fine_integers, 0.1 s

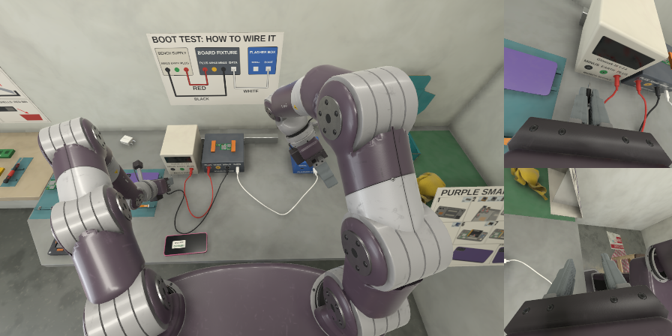R 347 -213 322, -43 -55 -72, -86 1 51, 49. L 521 294 61, 68 -21 -70, -4 -97 24, 10. Base. Head -3 54. Camera 16 -2 837, 58 -3 -81, -5 -100 0
34660,-21319,32193,17966,-15440,395,4923,52143,29445,6061,26939,732,10663,972,0,0,0,-498,9492

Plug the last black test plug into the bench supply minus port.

34623,-21342,32203,17963,-15441,384,4923,53419,29533,5469,26998,987,10734,10,-1,1,1,-477,9487
